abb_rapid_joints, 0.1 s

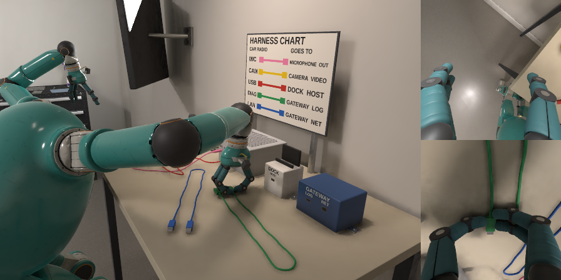R joints 109 114 -75 110 -71 90 46, 412 -446 0, -8 3 -100, -92 39 8, 9, tips 0 -15 128, 12 10 129, -12 13 130. L joints 141 125 -65 126 -67 111 -35, 340 419 165, 24 9 -97, 33 -94 0, 126, tips 0 75 145, 12 -74 147, -12 -74 147. Torso joints 305. Base. Camera -184 -991 432, 65 69 -31, 73 -68 0
T_ROB_R: MoveAbsJ [109.4,114.0,-75.1,110.5,-70.9,90.0,45.7], vmax, fine, tool0;
T_ROB_R: g_MoveTo 9.4;
T_ROB_R: Set_thumb [0.0,-14.6,128.3];
T_ROB_R: Set_index [11.5,10.2,129.3];
T_ROB_R: Set_middle [-11.5,13.4,129.8];
T_ROB_L: MoveAbsJ [140.6,125.2,-65.4,125.8,-66.6,110.8,-35.1], vmax, fine, tool0;
T_ROB_L: g_MoveTo 126.1;
T_ROB_L: Set_thumb [0.0,75.1,145.4];
T_ROB_L: Set_index [11.5,-74.1,146.5];
T_ROB_L: Set_middle [-11.5,-74.1,146.5];
Set_torso [305.3];
Set_base [0.0,0.0,0.0];

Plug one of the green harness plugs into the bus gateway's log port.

T_ROB_R: MoveAbsJ [109.4,114.1,-75.0,110.8,-71.1,90.0,45.9], vmax, fine, tool0;
T_ROB_R: g_MoveTo 0.0;
T_ROB_R: Set_thumb [0.0,-10.7,127.1];
T_ROB_R: Set_index [11.5,8.2,128.3];
T_ROB_R: Set_middle [-11.5,7.4,127.8];
T_ROB_L: MoveAbsJ [140.6,125.1,-65.4,125.8,-66.6,110.8,-35.1], vmax, fine, tool0;
